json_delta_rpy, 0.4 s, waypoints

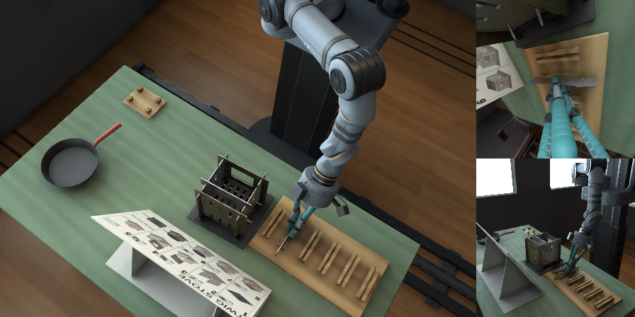R 518 257 804, 48 0 -88, -76 -50 -42, 7. Base. Camera 970 341 1960, -42 -26 -87, -57 82 3

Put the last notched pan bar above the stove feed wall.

{"arm": {"position": {"x": -0.1, "y": -0.1, "z": 7.9}, "grip": 0.00}, "base": {"forward": 0.1, "left": -0.1, "turn_left": 0.0}}
